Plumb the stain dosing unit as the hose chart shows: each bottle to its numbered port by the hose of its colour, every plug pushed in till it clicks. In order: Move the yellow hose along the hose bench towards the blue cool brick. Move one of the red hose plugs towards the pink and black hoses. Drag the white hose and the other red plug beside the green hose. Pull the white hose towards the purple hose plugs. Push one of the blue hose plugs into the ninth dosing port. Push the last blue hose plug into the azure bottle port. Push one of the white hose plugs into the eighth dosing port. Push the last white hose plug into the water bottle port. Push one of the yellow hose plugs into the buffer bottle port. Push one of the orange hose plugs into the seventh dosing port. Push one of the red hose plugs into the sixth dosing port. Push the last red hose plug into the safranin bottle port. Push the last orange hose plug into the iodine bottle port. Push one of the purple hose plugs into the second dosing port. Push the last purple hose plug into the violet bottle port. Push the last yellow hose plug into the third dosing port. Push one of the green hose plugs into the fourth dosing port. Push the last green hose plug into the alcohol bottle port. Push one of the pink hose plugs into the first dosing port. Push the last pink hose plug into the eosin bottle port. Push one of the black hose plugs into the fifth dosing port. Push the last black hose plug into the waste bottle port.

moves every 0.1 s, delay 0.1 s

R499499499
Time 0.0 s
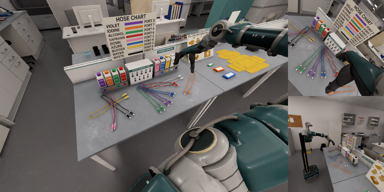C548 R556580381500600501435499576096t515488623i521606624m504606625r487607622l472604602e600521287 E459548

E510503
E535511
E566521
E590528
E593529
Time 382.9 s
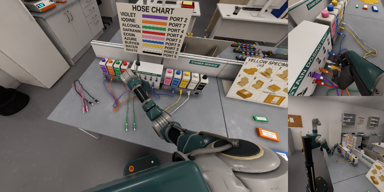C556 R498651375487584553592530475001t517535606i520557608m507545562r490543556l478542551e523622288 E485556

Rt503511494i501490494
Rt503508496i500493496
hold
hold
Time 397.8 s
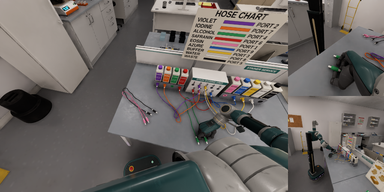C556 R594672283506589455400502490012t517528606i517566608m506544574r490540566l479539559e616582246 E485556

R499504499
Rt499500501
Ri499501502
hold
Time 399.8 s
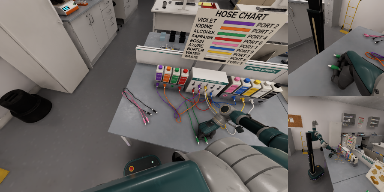C556 R594672283506589455400502490001t518535605i519558607m506544570r490540562l479539556e616582246 E485556

R499474499t501509496i502492496m500500497r500500497l500500498
R499471499t500506497i499494497m500500497l500500498
R499475499t502506497m501500497r500501497l500501498e503492492
R499487499t502507496i499493497m501500497l500501498e500500495
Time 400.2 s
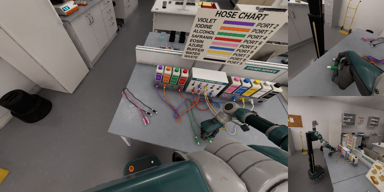C556 R594663283506589455400502490001t517535606i521558607m506544566r490540559l479540553e618575245 E485556

R499496499499500500500t502509495i501492496
Rt501507496i501494497m500501498r500501499l500501499
hold
Rr499501499
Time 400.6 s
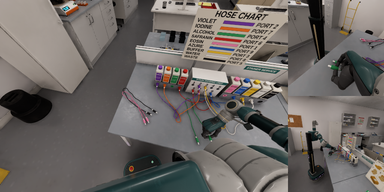C556 R594660283506589455400502490002t518534606i518558607m507544563r490541557l478541551e618575243 E485556

Rr499501499
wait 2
R503494508500511499500e498507493
R506489516500521498500e495514484
R508487519500528498500e494515480
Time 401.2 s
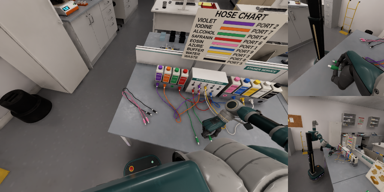C556 R595659284504589455400502495002t518534606i518558607m507545563r490542556l478542551e618575242 E485556

R508488517500530497500t501508496i501493496r500501500e493516480
R507490514499531497500i501493497e491518477
R505492511499531497500e490517477
R504494509499531498500t502509496i502492496e486521476
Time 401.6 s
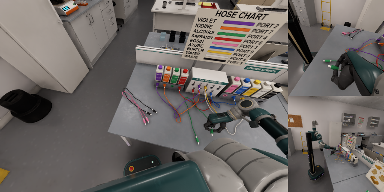C556 R598654292488589456407506535002t518534606i518558607m507545563r490543556l478542551e615582233 E485556

R504495507498531498500t501507496i501493496e486518476
R504497506498531498500t501506497i501494497
R504497506498530498500e486514477
R504498506498530498500e482519477
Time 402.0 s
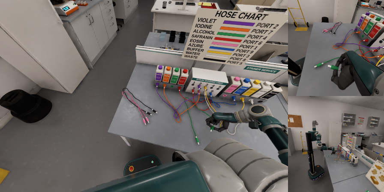C556 R599652296473588462431509572002t518534606i518558607m507545563r490543556l478542551e610588223 E485556

R503498506498531499500
R503497505498531499500
R503497505498530499500e482511480
R503497505497530499500e478517482
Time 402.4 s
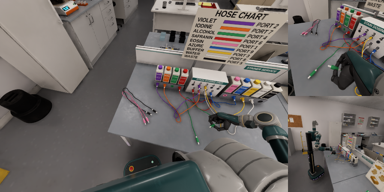C556 R601651298460588474467513594002t518534606i518558607m507545563r490543556l478542551e603594213 E485556

R503498506497531500500
R503498506498531500500
R503497505498531500500t501507496i501493496
R502497505498531501500t501506497i501494497
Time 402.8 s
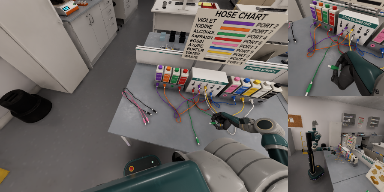C556 R602650301452587490510517598002t518534606i518558607m507545563r490543556l478542551e595599206 E485556

R502497506498531501500t501507497
R502498506498531501500t501506497
R502497506497531501500t501507497
R502497506498531502500t501509496i502492496
